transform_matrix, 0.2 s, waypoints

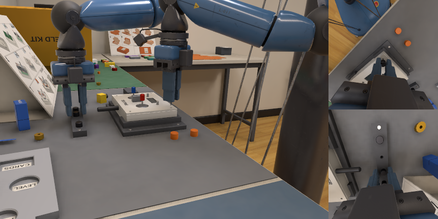R 592 -38 31, 0 -1 -100, 98 21 0, 25. L 358 35 78, 0 0 -100, 73 68 0, 14. Base. Camera 543 634 238, -26 -92 -30, -96 26 3
right matrix: -0.215 0.977 -0.001 0.592 0.977 0.215 -0.005 -0.038 -0.005 -0.002 -1.000 0.031; gripper: 0.025
left matrix: -0.684 0.729 0.002 0.358 0.729 0.684 0.000 0.035 -0.001 0.001 -1.000 0.078; gripper: 0.014
base: 0.000 0.000 0.000

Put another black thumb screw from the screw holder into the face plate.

right matrix: -0.215 0.977 0.001 0.593 0.977 0.215 -0.005 -0.038 -0.005 0.000 -1.000 0.028
left matrix: -0.685 0.729 -0.001 0.359 0.729 0.685 0.000 0.035 0.000 -0.001 -1.000 0.078; gripper: 0.000
